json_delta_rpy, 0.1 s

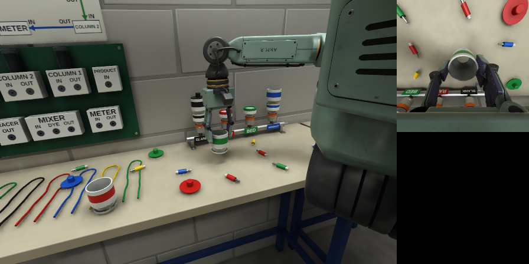R 618 29 98, 0 0 -100, 3 100 0, 55. Base. Camera 109 229 316, 91 -24 -35, -28 -96 -7

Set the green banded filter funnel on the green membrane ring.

{"arm": {"position": {"x": 7.5, "y": -19.2, "z": 12.4}, "rotation": {"roll": 0.1, "pitch": 0.0, "yaw": -0.8}, "grip": 0.43}}
